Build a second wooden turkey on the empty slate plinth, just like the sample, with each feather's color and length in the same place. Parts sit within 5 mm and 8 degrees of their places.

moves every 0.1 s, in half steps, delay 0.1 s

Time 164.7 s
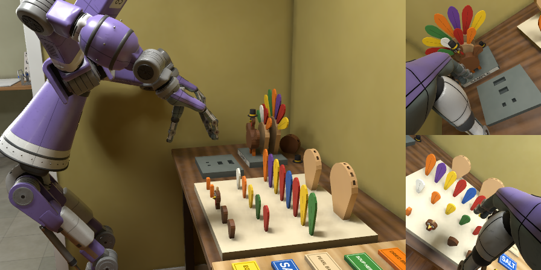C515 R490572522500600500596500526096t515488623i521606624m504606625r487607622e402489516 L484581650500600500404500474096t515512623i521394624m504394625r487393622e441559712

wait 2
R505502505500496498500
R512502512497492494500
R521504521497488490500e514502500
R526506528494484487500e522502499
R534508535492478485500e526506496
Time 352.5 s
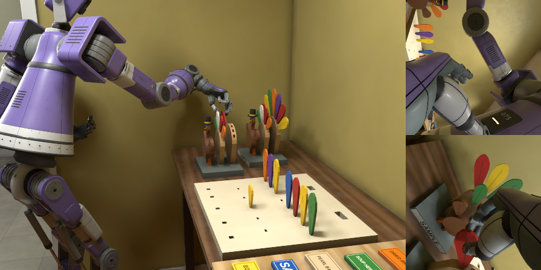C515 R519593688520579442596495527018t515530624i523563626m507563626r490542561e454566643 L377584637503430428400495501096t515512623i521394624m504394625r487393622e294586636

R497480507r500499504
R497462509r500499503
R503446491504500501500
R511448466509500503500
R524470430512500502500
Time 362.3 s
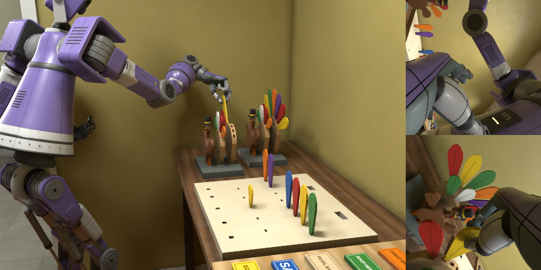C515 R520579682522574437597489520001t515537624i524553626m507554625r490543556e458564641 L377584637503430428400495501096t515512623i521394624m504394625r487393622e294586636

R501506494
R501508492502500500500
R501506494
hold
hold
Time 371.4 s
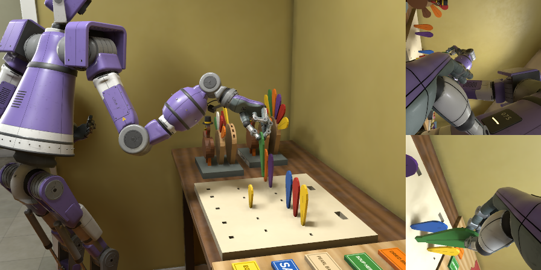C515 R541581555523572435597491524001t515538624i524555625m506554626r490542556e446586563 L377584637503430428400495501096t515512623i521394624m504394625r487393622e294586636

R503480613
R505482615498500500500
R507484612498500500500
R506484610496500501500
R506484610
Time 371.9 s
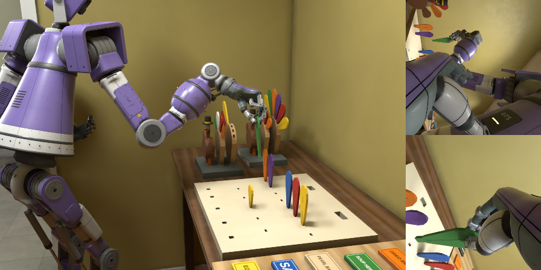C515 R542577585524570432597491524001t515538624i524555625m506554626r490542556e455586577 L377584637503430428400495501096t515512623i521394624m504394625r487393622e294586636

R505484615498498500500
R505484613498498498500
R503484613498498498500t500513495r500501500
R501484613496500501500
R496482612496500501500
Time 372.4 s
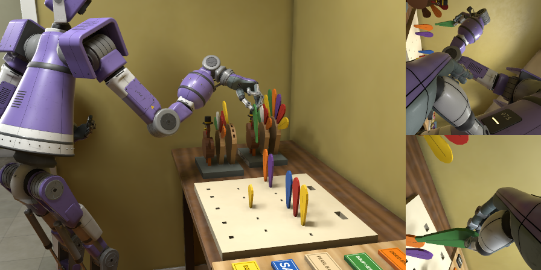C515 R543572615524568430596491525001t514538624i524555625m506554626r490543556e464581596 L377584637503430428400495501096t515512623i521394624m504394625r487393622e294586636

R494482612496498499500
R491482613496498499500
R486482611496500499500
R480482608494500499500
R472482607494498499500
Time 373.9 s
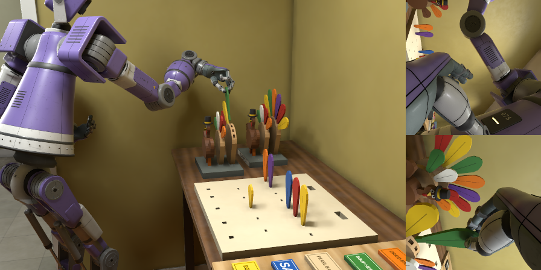C515 R522566670526554420596493527001t514538624i523555625m506554626r490543556e457566639 L377584637503431428400495501096t515512623i521394624m504394625r487393622e294586636

R500506498498500502500
R499510496497498505500
R499512496497496505500
R499510496
R499512496
R501512496498500500500
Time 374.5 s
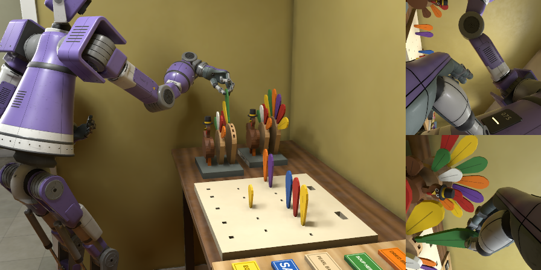C515 R522568669527553420596496529001t514538624i523555625m506554626r490543556e457568638 L377584637503431428400495501096t515512623i521394624m504394625r487393622e294586636

R502508498
hold
hold
hold
R499508496
R501516494
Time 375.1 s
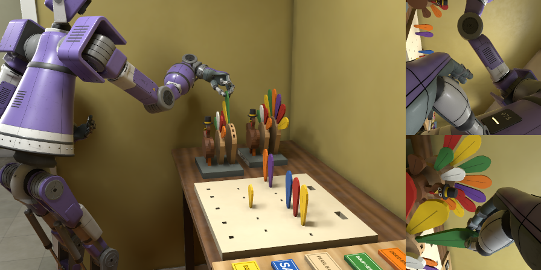C515 R522570669526553419596496529001t514538624i523555625m506554626r490543556e457568637 L377584637503431428400495501096t515512623i521394624m504394625r487393622e294586636

R501520492
R501518492t500510497i499496499m500494497
R501512496t500503499i500499500m500498499
Rt500499500i500501500m500501500
Rt500499500
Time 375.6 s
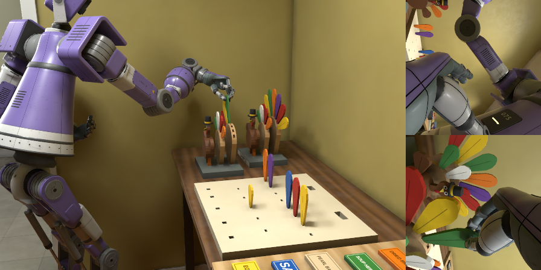C515 R522574667527553419596496529002t514537624i523555625m507554626r490543556e456571635 L377584637503431428400495501096t515512623i521394624m504394625r487393622e294586636

R500500500t500499500i500502500m500502500
Rt500498500i500503500m500503500
Rt501494500i500506500m500507500r500499501
Ri500506500m500508500r500499505
Rr500497507
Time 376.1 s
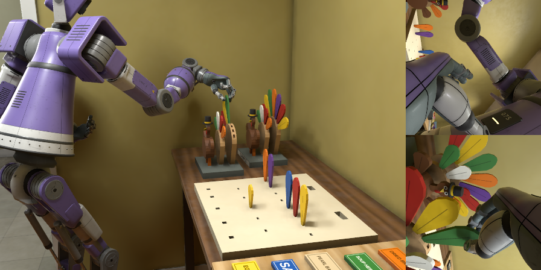C515 R522574667526553419596496529013t514532624i524560625m507560626r490543557e456571635 L377584637503430428400495501096t515512623i521394624m504394625r487393622e294586636

Rm500502500r500498507
R497488507i500501500r500499505
R494470515
R498458510506500501500
R504456497515500504500r500500501
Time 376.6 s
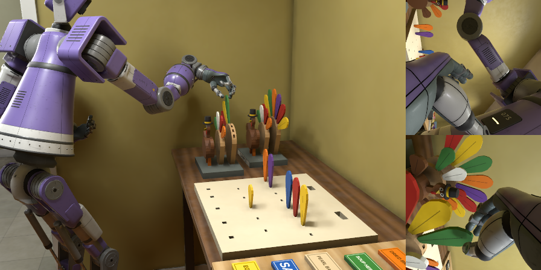C515 R522570669527553419596496529019t515530624i524563625m507564626r490540565e456569637 L377584637503431428400495501096t515512623i521394624m504394625r487393622e294586636

R517474467525500504500
R529508435531500505500
R536528414535502505500e514544429
R535530412537502507500
R535530412537502507500
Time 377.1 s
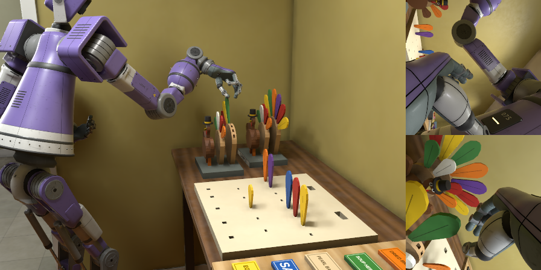C515 R527570656523573436596493527019t515530624i524564625m507564626r490540566e459573629 L377584637503431428400495501096t515512623i521394624m504394625r487393622e294586636

R535532410537502507500
R537532410537502505500
R536532414535502505500
R537532410535502507500
R535532412537502507500
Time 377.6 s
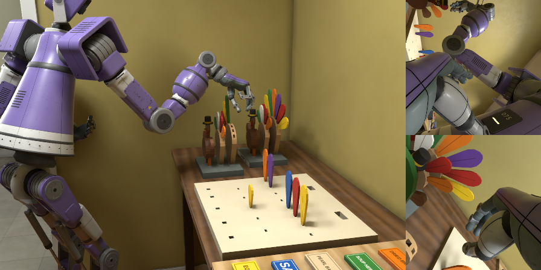C515 R537579634518592464597490523019t515530624i524564625m507564626r490540566e458582612 L377584637503431428400495501096t515512623i521394624m504394625r487393622e294586636

R535534412537502505500
R535534412537502505500
R535534412535502507500
R535534412535502507500
R536538414535502505500
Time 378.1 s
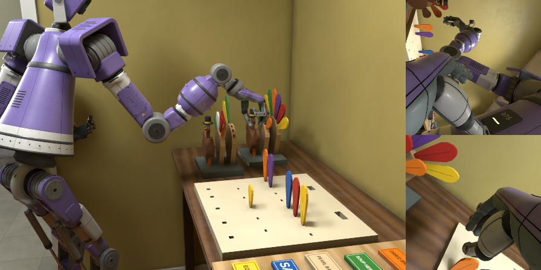C515 R546588611512599497598489518019t515530624i524564625m507564626r490540566e457586600 L377584637503431428400495501096t515512623i521394624m504394625r487393622e294586636

R531538423533502503500
R522542442525502504500
R513540468512500502500
R504528489
R502512498500500500500
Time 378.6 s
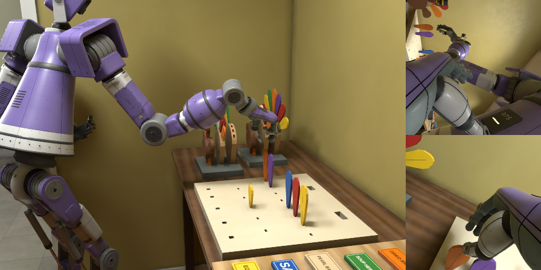C515 R552598597509598519598488515019t515530624i524564625m507564626r490540566e458585592 L377584636503431428400495501096t515512623i521394624m504394625r487393622e294586636

hold
hold
R500516500
R500532500
R498544500
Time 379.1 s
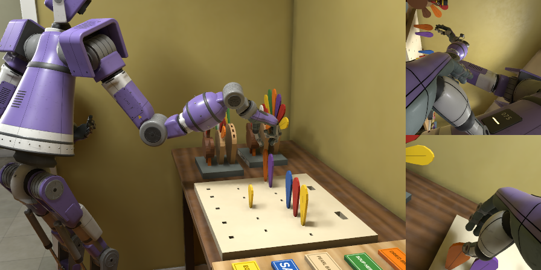C515 R552601597509598519598488514019t515530624i524564625m507564626r490540566e458586592 L377584637503430428400495501096t515512623i521394624m504394625r487393622e294586636

R500544500t500503500i500498500m500496499
R500542500t500505500i500496500m500494499
R500534498500502500500t500505500i500496500m500494500
R500522500t500505500i500495500m500495500
Rt500505500i500495500m500495500
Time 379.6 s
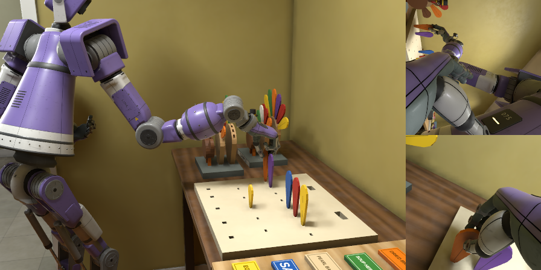C515 R552611597509598519598489514009t515535624i524560625m507558625r490540566e454588592 L377584637503431428400495501096t515512623i521394624m504394625r487393622e294586636

Rt500505500i500495500m500495500
Rt500501500i500495500m500499500
Rt500502499i500499500m500499499
Rt501507498i499498499m499497498r500500499
R500498500t501513496i499497498m499494497r500500497
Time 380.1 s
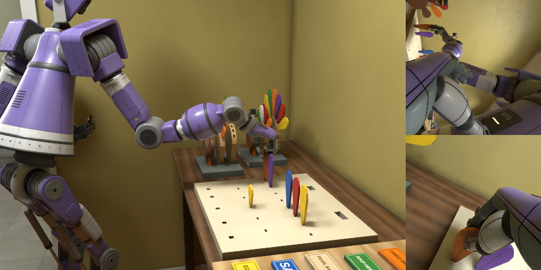C515 R552612597509598519598489514004t515536625i524555626m507555625r490540566e454588592 L377584637503430428400495501096t515512623i521394624m504394625r487393622e294586636

R500482500t502515495i499495498m499493497
R498462500t501513495i499494497r500500497
R495444509r500500497e512492510
R489434522e513492518
R478432546i499494498r500500497
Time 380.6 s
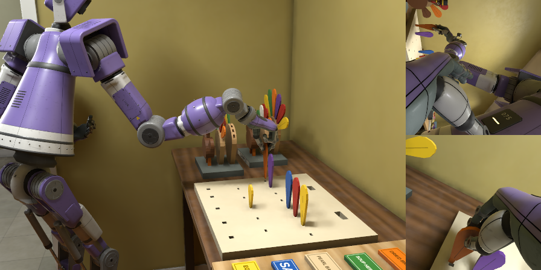C515 R551603598509598519598488513001t515538624i524555625m506554625r490540561e455587593 L377584636503431428400495501096t515512623i521394624m504394625r487393622e294586636

R466436568
R459438581r500501497
R461440579
R461440579
R461440579500498500500r500501498
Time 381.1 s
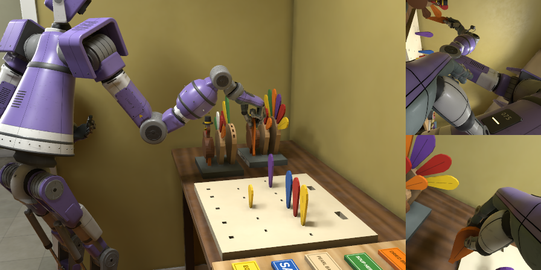C515 R542586616509598518598488513001t515538624i524555625m506554625r490541558e455587602 L377584637503430428400495501096t515512623i521394624m504394625r487393622e294586636

R461440579
R461440581
R461440581
R463440578e517478532
R463442576e517476530
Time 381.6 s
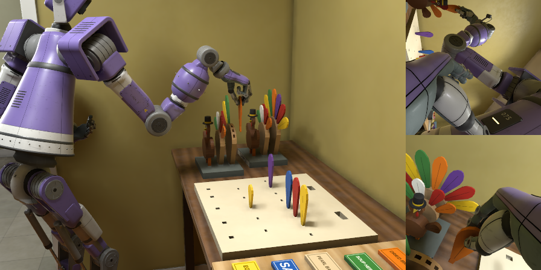C515 R532570638509598518598488514001t515538624i524555625m506554625r490542556e456583614 L377584637503430428400495501096t515512623i521394624m504394625r487393622e294586636

R466452568e511478533
R475482550e497492523
R486512528e492508499
R496518511e492512489
R500508502
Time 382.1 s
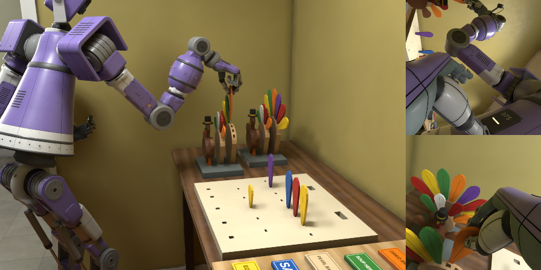C515 R525564651509598518598488514001t515538624i524555625m506554625r490542556e458580619 L377584637503430428400495501096t515512623i521394624m504394625r487393622e294586636

hold
hold
hold
R500504500500496500500
R498508500498494502500
R498512498
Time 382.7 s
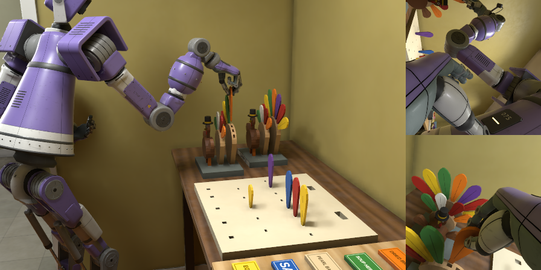C515 R525565651509598519598488515001t515538624i524555625m506554625r490542556e458580618 L377584637503430428400495501096t515512623i521394624m504394625r487393622e294586636

R498512498498498500500
R500512500500498500500
R500512502
hold
hold
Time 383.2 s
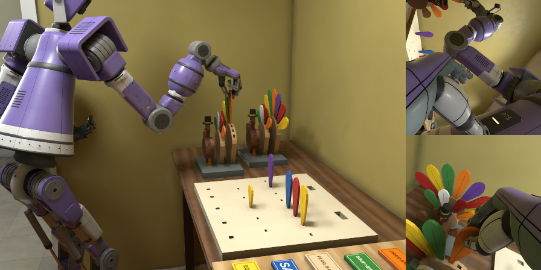C515 R525568651507598518598489518001t515538624i524555625m506554625r490542556e456582617 L377584637503431428400495501096t515512623i521394624m504394625r487393622e294586636

hold
R500510498e498506488
R500520498e497510478
R500522500e496512476
R500520500t500509497i499495498m500495497r500501500e497510478
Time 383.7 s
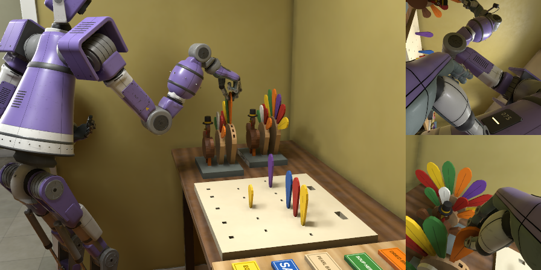C515 R525570651508598518598489518001t515538624i524555625m506554625r490542556e456583615 L377584637503430428400495501096t515512623i521394624m504394625r487393622e294586636

R500512500t500503499i499498499m500498499e498506486
Rt500499500i500501500m500501500r500499500
Rt500499500i500502500m500502500r500499500
Rt500498500i500502500m500502500
Rt500498500i500503500m500502500
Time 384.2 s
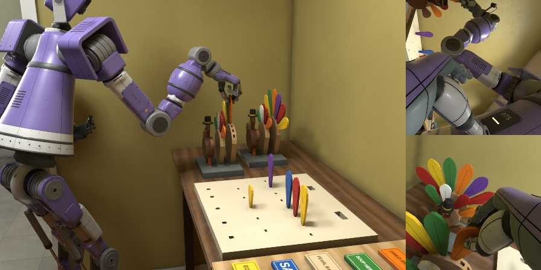C515 R525573651508598518598489518005t515537624i524556625m506556625r490542556e455584612 L377584637503430428400495501096t515512623i521394624m504394625r487393622e294586636

Rt500495500i500506500m500506500r500500502
Rt500495500m500507500r500499505
Rt500496500r500499506
Rr500499506
Ri500501500r500499505
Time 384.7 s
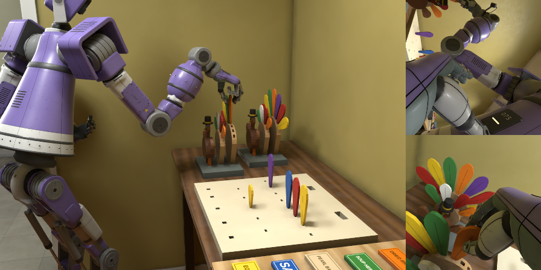C515 R525573651508598518598489518017t515531624i524563625m506563625r490541560e455584612 L377584637503430428400495501096t515512623i521394624m504394625r487393622e294586636

R500486500t500499500
R500468498r500500502
R506454485
R514448470498500498500
R522474446496500499500
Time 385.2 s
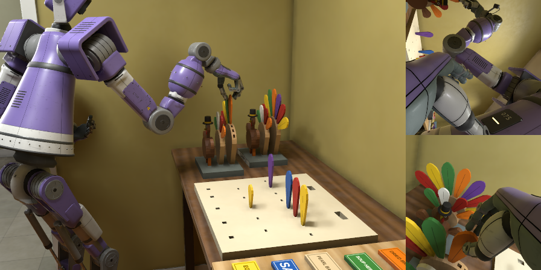C515 R525567650508598518598489518019t515530624i524564625m506564625r490540566e459582613 L377584637503430428400495501096t515512623i521394624m504394625r487393622e294586636

R532516427494500499500
R536540418494502499500
R538544415496502499500
R538546414496502499500
R538546414494502499500
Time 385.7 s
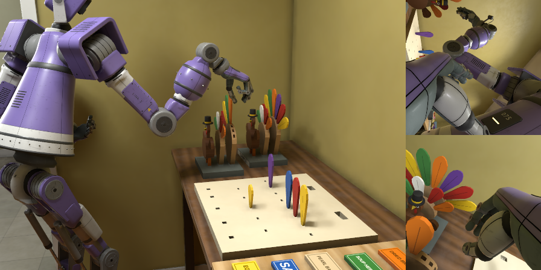C515 R533570631509599514598489518019t515530624i524564625m506564625r490540566e461582603 L377584637503431428400495501096t515512623i521394624m504394625r487393622e294586636

R538546414494502499500
R538544415493502497500
R538544415493502497500
R538544415494500499500
R538544414494500499500
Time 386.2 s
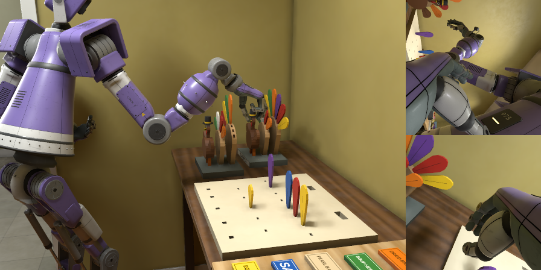C515 R543582608510599508598488517019t515530624i524564625m506564625r490540566e459585590 L377584637503431428400495501096t515512623i521394624m504394625r487393622e294586636

R538546414493502497500
R533546422493502497500
R530548431
R519544453496502499500
R510540474
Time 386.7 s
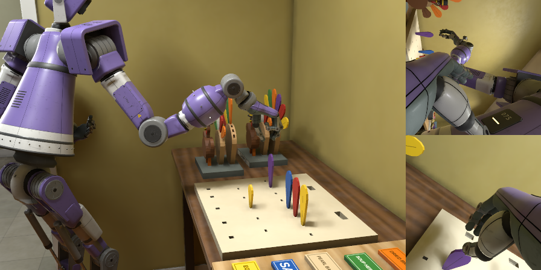C515 R553594587511599504598488517019t515530624i524564625m506564625r490540566e459584579 L377584637503431428400495501096t515512623i521394624m504394625r487393622e294586636

R505526491
hold
hold
hold
R498516500
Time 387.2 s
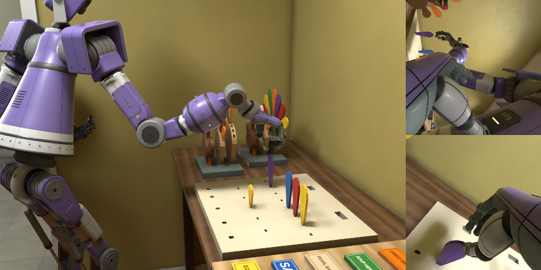C515 R554600583512599502598488516019t515530624i524564625m506564625r490540566e457585578 L377584637503431428400495501096t515512623i521394624m504394625r487393622e294586636

R498532500
R500544500
R502544500t500502500i500499500m500497500
R500542500t500505500i500497500m500495500e489510510
R498534500e492508511
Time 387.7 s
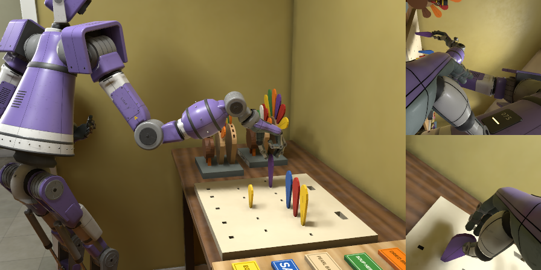C515 R554608583512599502598488516018t515530624i524563625m506563625r490540566e455586579 L377584637503431428400495501096t515512623i521394624m504394625r487393622e294586636

R500520500t500504500i500497500m500495500
R500508500t500504500i500497500m500495500
Rt500504500i500497500m500495500
Rt500504500i500496500m500495500
Rt500499500m500499500
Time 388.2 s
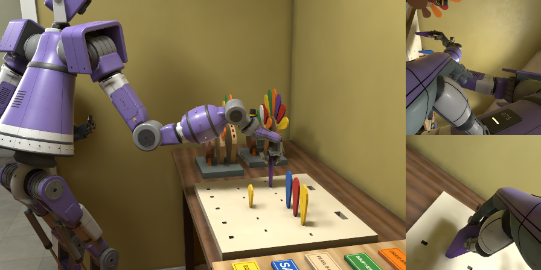C515 R554613583512599502598488516005t515537624i524559625m506556626r490540566e454587580 L377584637503431428400495501096t515512623i521394624m504394625r487393622e294586636

Rt500499500i500496501
R500498500i500496500m500501499
R500482500i500494500
R500464502t501506499i499498499m500497499
R497446509502500500500t501511496i498498498m500494498r500500498
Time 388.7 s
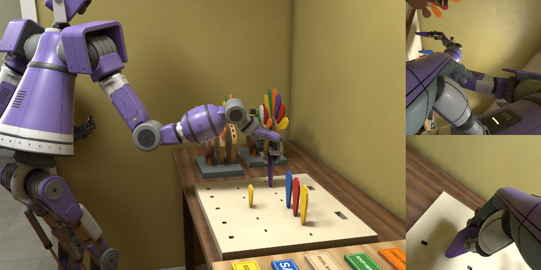C515 R554612583512599502598488516005t515535625i525554626m506556625r490540566e454587580 L377584637503430428400495501096t515512623i521394624m504394625r487393622e294586636

R492438517504500501500t502516494i498496497m499493497r500500497
R480434539508500501500t501514495
R467438562512500502500t501512496i499493498r500500497
R462444572515500504500r500500497
R461442575517500504500
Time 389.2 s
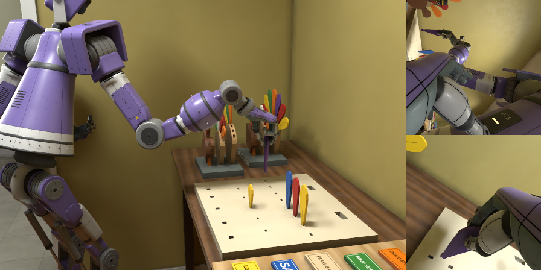C515 R550596591512599507598487516001t515538624i524555625m506554625r490540562e456586582 L377584636503430428400495501096t515512623i521394624m504394625r487393622e294586636

R461444575517500504500r500501497
R462444572517498504500
R462444572517498504500
R463444574517500504500r500501498
R461444575515500504500e508492553
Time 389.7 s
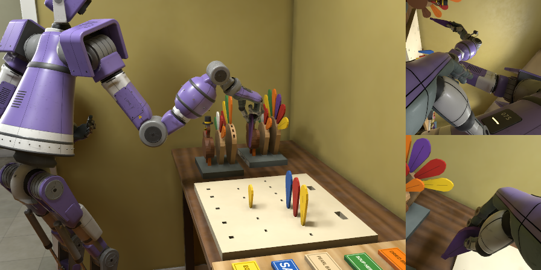C515 R539581612509597522598488514001t515538624i524554626m506554625r490541558e457587593 L377584637503430428400495501096t515512623i521394624m504394625r487393622e294586636

R460444573515500504500
R464450570515498504500t500512496r500501499
R469460561514498502500
R478488546510500502500
R488512528
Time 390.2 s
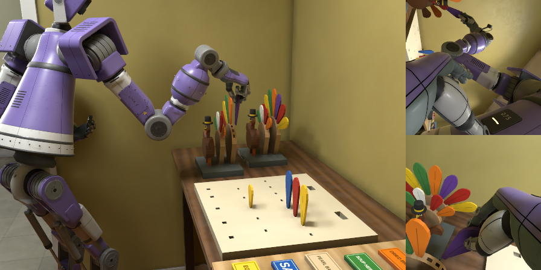C515 R530567631507593535598488513001t515537624i524554625m506554625r490543556e458584605 L377584637503430428400495501096t515512623i521394624m504394625r487393622e294586636

R496518513
R498508502
hold
hold
R500502502498498500500
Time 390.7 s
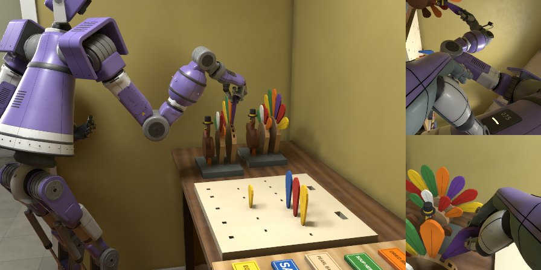C515 R528569635506593537599489512001t515537624i524554625m506554625r490543556e456585607 L377584637503431428400495501096t515512623i521394624m504394625r487393622e294586636

R501506504496498501500
R501508504496498501500
R499510504496498501500
R499510504
R499512504
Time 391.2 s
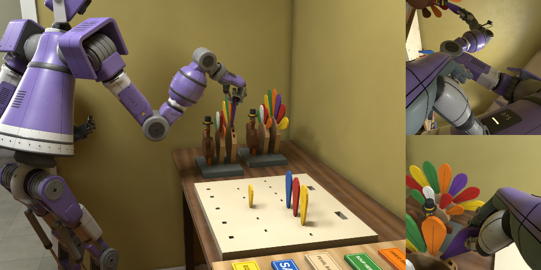C515 R528571636505594534598490514001t515537624i524554625m506554625r490543556e455586607 L377584637503430428400495501096t515512623i521394624m504394625r487393622e294586636

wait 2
R500500500
hold
R500502502
R499508504
R499516506
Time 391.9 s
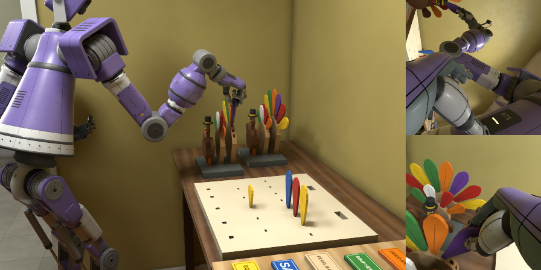C515 R528573636505594534598490514001t515537624i524554625m506554625r490543556e454586607 L377584637503431428400495501096t515512623i521394624m504394625r487393622e294586636

R499520506
R499518506t500509497i499496498m500495498
Rt500503499i500499499m500498499
Rt500499500i500501500m500501500
Rt500499500i500501500
